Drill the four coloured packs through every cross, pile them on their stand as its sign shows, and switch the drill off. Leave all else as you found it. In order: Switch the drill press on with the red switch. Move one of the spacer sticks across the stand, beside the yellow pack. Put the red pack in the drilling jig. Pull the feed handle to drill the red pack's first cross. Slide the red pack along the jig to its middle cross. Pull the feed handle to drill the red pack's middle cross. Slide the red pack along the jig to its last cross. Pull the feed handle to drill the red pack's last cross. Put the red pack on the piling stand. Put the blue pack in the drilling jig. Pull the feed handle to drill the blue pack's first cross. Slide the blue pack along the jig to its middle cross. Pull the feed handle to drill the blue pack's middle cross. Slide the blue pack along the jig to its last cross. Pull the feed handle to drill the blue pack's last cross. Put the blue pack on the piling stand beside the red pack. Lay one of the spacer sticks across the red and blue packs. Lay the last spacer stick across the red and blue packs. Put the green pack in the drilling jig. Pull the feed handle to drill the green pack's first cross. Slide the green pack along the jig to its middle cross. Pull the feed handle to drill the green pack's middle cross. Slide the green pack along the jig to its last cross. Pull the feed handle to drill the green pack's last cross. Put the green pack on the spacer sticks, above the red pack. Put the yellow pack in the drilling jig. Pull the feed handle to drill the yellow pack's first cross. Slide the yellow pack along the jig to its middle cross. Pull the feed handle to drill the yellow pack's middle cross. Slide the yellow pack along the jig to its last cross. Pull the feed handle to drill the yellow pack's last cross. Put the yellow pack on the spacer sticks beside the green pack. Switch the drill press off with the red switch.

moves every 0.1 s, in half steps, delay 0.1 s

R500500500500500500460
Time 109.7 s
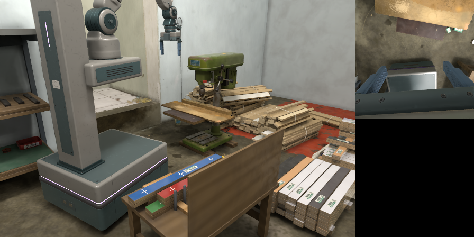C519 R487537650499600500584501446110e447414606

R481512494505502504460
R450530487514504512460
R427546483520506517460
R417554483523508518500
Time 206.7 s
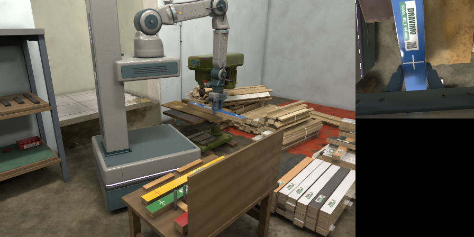C519 R557620621500600500577500564040e549474617

R547518549
R524508525500498500500
R508500507
hold
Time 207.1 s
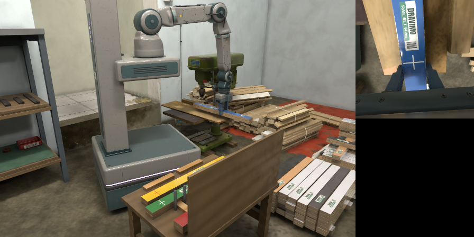C519 R567624631500600500575500566040e549481620

hold
hold
hold
hold
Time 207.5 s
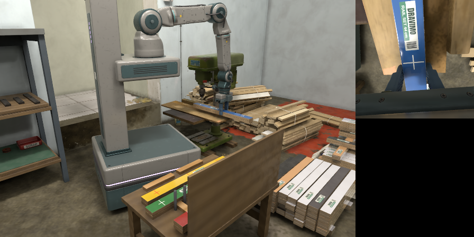C519 R567624631500600500575500566040e549481620

hold
hold
hold
hold
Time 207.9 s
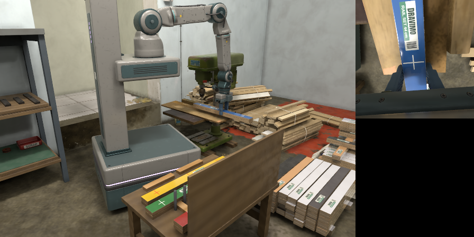C519 R567624631500600500575500566040e549481619

R498504521
R497510542
R495516554e481522542
R496516548
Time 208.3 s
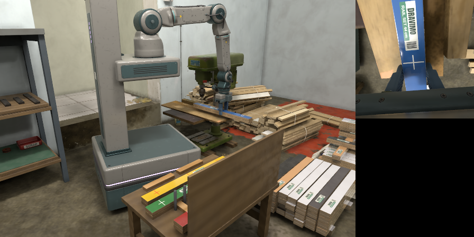C519 R567625635500600500575500566040e548482622

R499518536
R501518522
R502510509
R501502504
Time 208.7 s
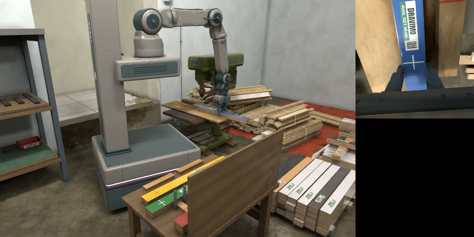C519 R567630643500600500575500566040e545487628

hold
R498502501
hold
hold
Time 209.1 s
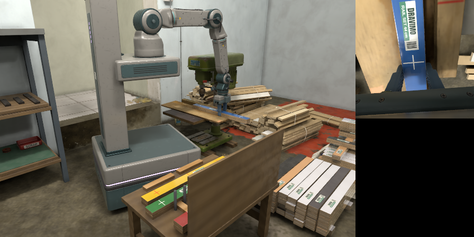C519 R567630643500600500575500566040e545487628

hold
hold
hold
hold
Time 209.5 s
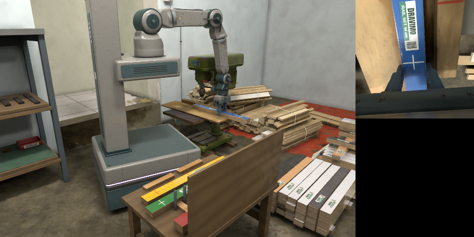C519 R567630643500600500575500566040e545487628

hold
hold
R500498500
hold
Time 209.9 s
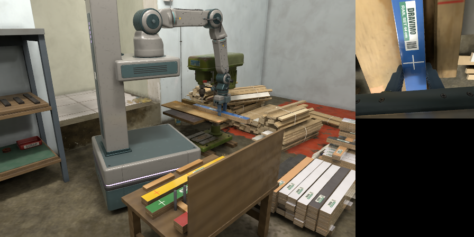C519 R567630643500600500575500566040e545487628

hold
hold
R500498500500500500510
R500500500
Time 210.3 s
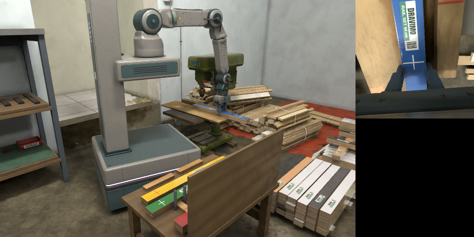C519 R567630643500600500575500566040e545487628

hold
R497500502511502502500
R490496510525504504500
R488492511536506505500
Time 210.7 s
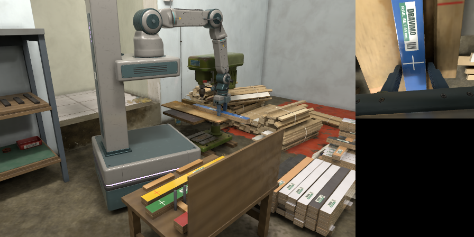C519 R566630644500600502575499566050e546487626

R486488515541506504500
R488484514541508504500
R486484515538508504500
R500488520530506503500
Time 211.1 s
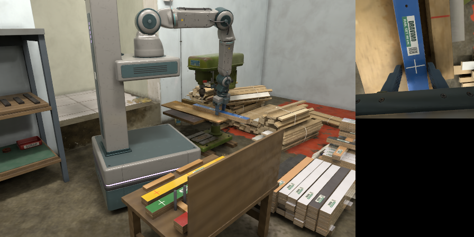C519 R564627646498596528578484560050e556489601

R516494525516502501500
R528498527
R524500522
R515500514
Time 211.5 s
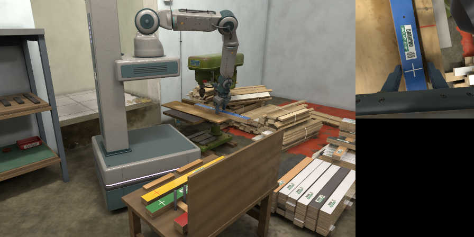C519 R566626650497591541580477556050e558493589

R508500507
R503480498503504500500
R498450484505508504500
R498426477510514510500
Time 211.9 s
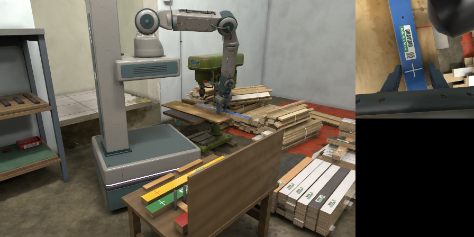C519 R567625651496591541580478556050e557493589

R498422477513520518500
R502422483514526522500
R505422486515526524500
R506420488515526524500
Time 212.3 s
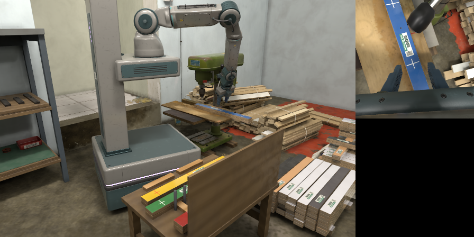C519 R567609647493587548589483543050e558483575

R506422485515526524500
R506424488514524522500
R506430488514522519500
R504450492511516514500
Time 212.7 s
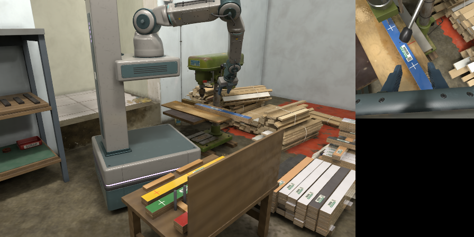C519 R568593644490580559597495525050e555477559

R502478496
hold
R500500500
hold
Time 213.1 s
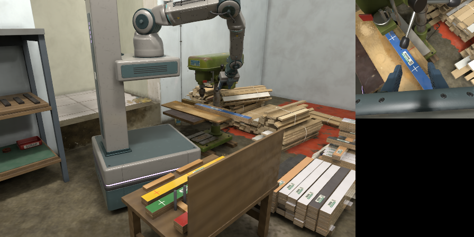C519 R569587643489577563598500517050e553475553

hold
hold
hold
hold
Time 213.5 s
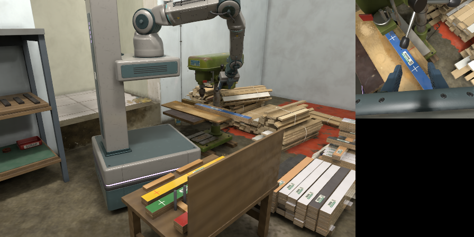C519 R569586643489577563598500518050e553475553

hold
hold
hold
R497500502503498500460
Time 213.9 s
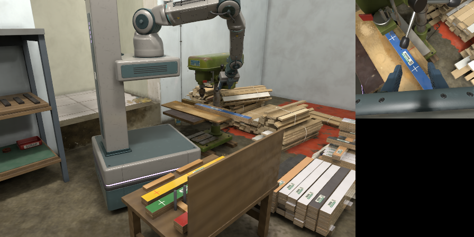C519 R569587643489577563598500518050e553475553

R484498515511488504460e501524492
R470498530519478508460
R462496539524472509500
R459496539526470508500
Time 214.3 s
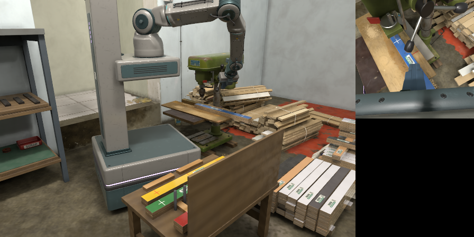C519 R565586647479570568596501528000e553484551

R460498540526470508500
R459506546524474509500
R464524552515482506500
R477540552507490502500
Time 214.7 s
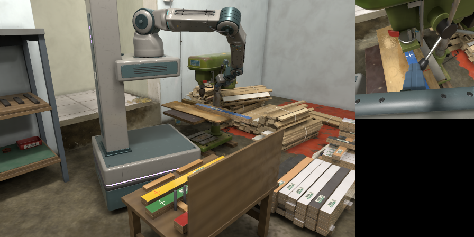C519 R558586655463557573589500545000e553495551

R505552549
R533558543
R552556546
R561548547
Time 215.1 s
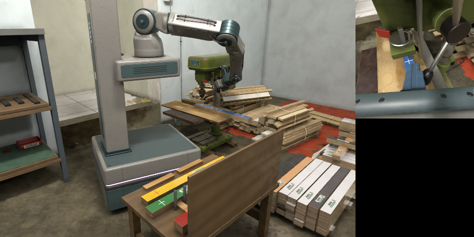C519 R558596665459554573587500549000e555507561

R559532541
R551516531
R545506526500502500500
R548500524
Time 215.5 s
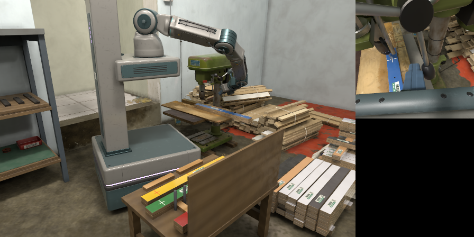C519 R568602673458554573587500550000e555515573

R548496527
R546490531
R547486529
R548482527
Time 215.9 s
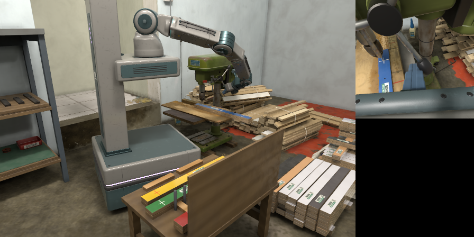C519 R575601677458554573587500550000e554517580

R548476527
R545472526
R544468525
R540466523
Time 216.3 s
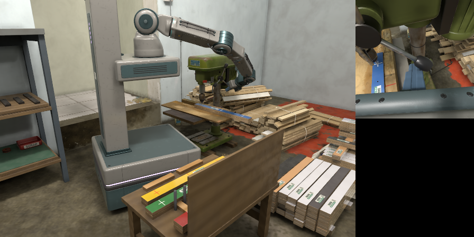C519 R580597681457554573586500550000e554517586

R530464520
R523464518
R521464514
R520464513
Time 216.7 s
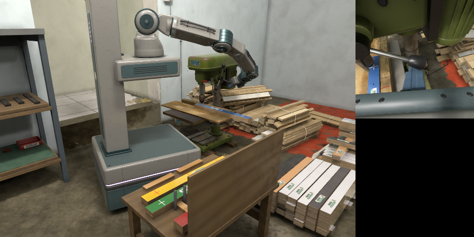C519 R585593684458555573587501550000e555515590

R517462512
R514464512
R509472508
R504486505
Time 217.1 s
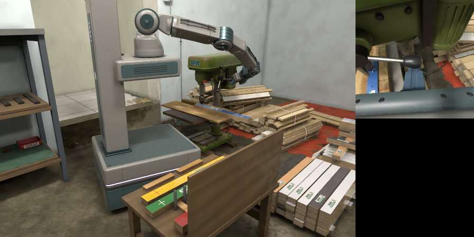C519 R588587685459555573587500549000e555512591

hold
hold
hold
R486524495
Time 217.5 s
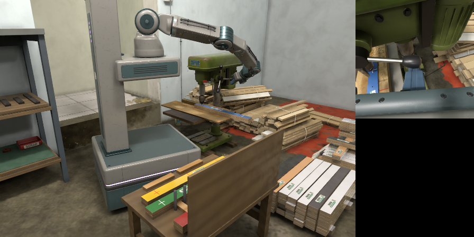C519 R588587685459555573587500549000e555511591

R468558481
R441578465
R423562455
R403534448
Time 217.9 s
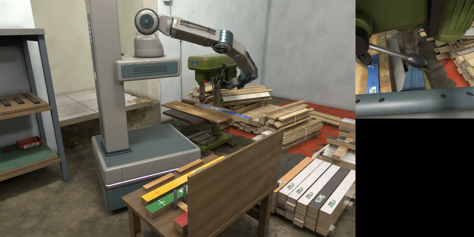C519 R583597681460555573588500548000e554516587

R399504446
R404476442
R414456442
R437446453
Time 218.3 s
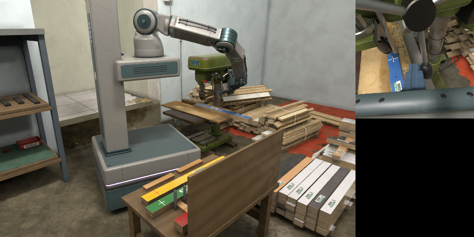C519 R564601670460554574588500548000e555512568

R460444460
R489444458
R512448446500502500500
R543474430494510499500
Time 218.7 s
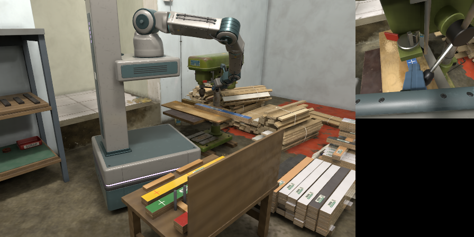C519 R555589660459555573587500548000e554499553

R555506426490516500500
R568532424484524499500
R573546420482528499500
R575554421482530499500
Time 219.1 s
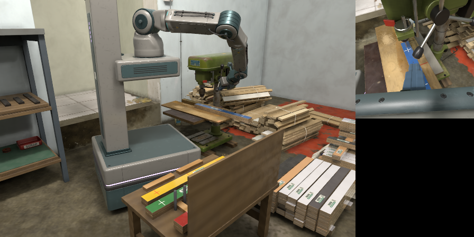C519 R567591644469561573593503536000e551496545

R574556419482530499500
R574556419480530500500
R576554418479530498500
R576556418479530498500
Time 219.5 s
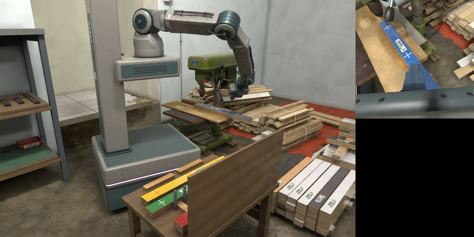C519 R580601630483569570598506518000e550497543

R576554418480532497500
R576554418482532499500
R574554419482530499500
R559558435483524498500
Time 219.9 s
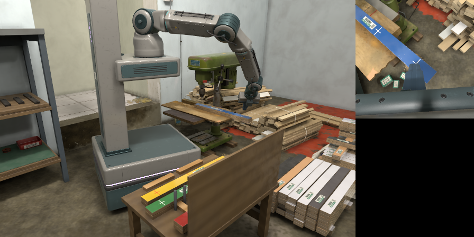C519 R598614610500579561599506492000e550502543

R540560457486518498500
R510558490
R483548520497504500500
R455528549
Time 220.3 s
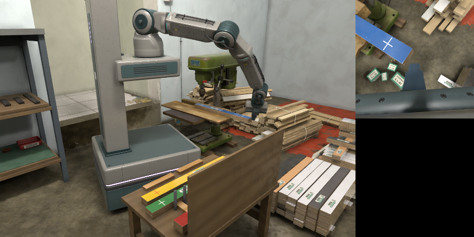C519 R605624603506584555598505481000e551508547

R439510569
R427502583
R427500583
R429496581
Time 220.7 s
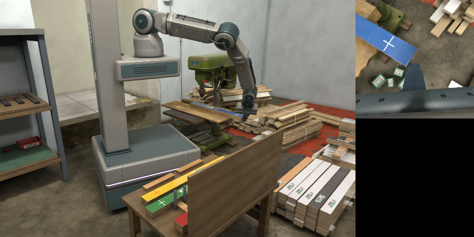C519 R594628616507584554598505480000e552508550

R429498581
R434498575
R444500562
R468498537
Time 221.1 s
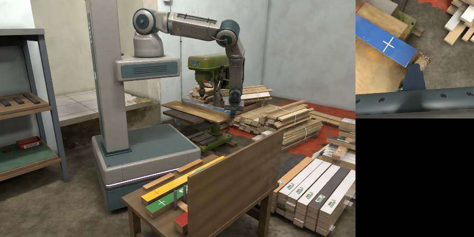C519 R580628632507584554598505480000e554505557

R487492512
R494460499502496499500
R492424499504490499500
R488398507508480497500
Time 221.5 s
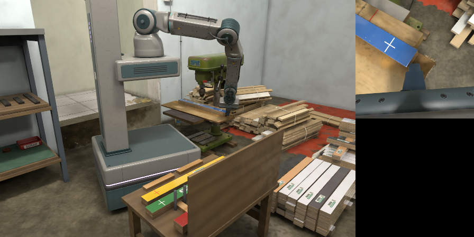C519 R575625636507584554598504481000e555503559

R483392518510470497500
R481388524510466497500
R482390526510466497500e493424490
R484400525510470497500e491434492
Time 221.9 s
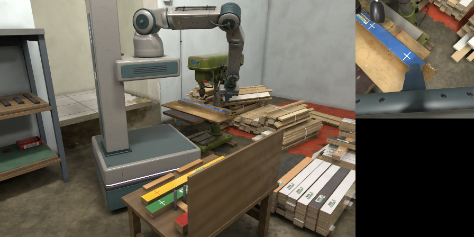C519 R571601640497580560600502503000e554482554

R487418520510474497500e491450492
R491452512e495472496
Re498490497
R498500501
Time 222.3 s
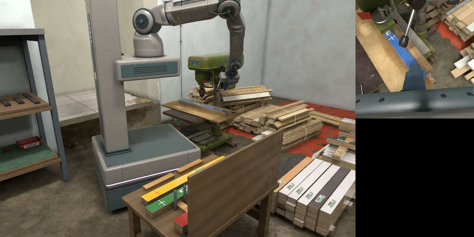C519 R569587643489577563599500517000e553475553

hold
hold
hold
hold
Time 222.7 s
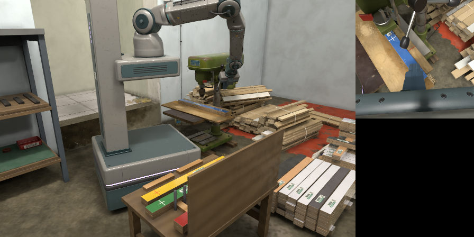C519 R569587643489577563599500517000e553475553

hold
hold
R500500500500498500500
hold
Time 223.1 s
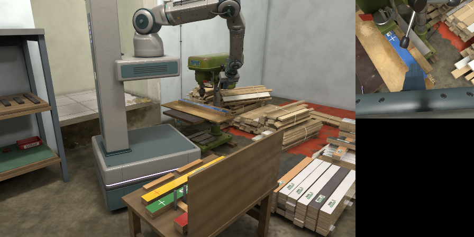C519 R569587643489577563599500517000e553475553

hold
hold
R485498516510490503500
R468496531520476507500
